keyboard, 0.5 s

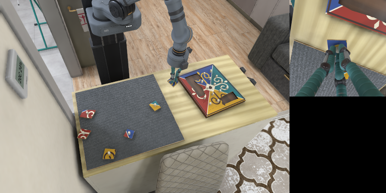R 160 834 730, -1 100 0, 100 1 -8, 10. Base. Camera 921, 0 81 59, 100 0 0

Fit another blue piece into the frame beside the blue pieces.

> d87 f3 w45 q41 x10
